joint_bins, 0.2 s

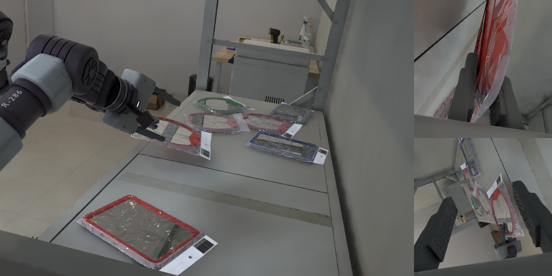R joints 72 13 -58 109 -60 -34 7, 545 164 233, 46 75 -48, -21 -43 -88, 70. L joints -31 31 51 113 -45 5 -41, 422 487 85, 97 -15 -19, 20 3 98, 15. Torso joints 640. Camera 766 -591 517, -16 91 -37, 97 22 12

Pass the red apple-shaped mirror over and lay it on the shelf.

125 125 129 122 129 125 138 162 145 145 110 136 121 106 154 1 128
